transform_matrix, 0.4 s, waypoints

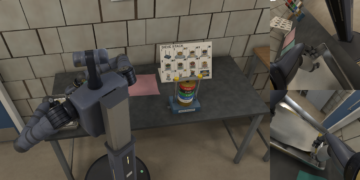R 497 -22 37, 1 2 -100, 56 83 3, 23, tips 15 28 124, 23 65 125, 6 66 125, -10 40 66, -21 39 59. L 327 86 37, -1 -2 -100, 56 83 -2, 21, tips 15 -28 124, 24 -65 126, 6 -64 124, -10 -40 66, -22 -39 59. Base. Camera -784 448 1324, 55 -47 -69, -67 -74 -3
right matrix: -0.827 0.562 0.013 0.497 0.562 0.827 0.023 -0.022 0.002 0.026 -1.000 0.037; gripper: 0.023; thumb: 0.015 0.028 0.124; index: 0.023 0.065 0.125; middle: 0.006 0.066 0.125; ring: -0.010 0.040 0.066; little: -0.021 0.039 0.059
left matrix: -0.827 0.562 -0.012 0.327 0.562 0.827 -0.022 0.086 -0.002 -0.025 -1.000 0.037; gripper: 0.021; thumb: 0.015 -0.028 0.124; index: 0.024 -0.065 0.126; middle: 0.006 -0.064 0.124; ring: -0.010 -0.040 0.066; little: -0.022 -0.039 0.059
base: 0.000 0.000 0.000

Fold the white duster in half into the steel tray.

right matrix: -0.827 0.562 0.013 0.497 0.562 0.827 0.023 -0.023 0.002 0.026 -1.000 0.043; middle: 0.006 0.066 0.126
left matrix: -0.826 0.563 -0.012 0.326 0.563 0.826 -0.020 0.084 -0.002 -0.024 -1.000 0.043; gripper: 0.025; thumb: 0.015 -0.028 0.125; index: 0.024 -0.066 0.125; middle: 0.006 -0.071 0.126
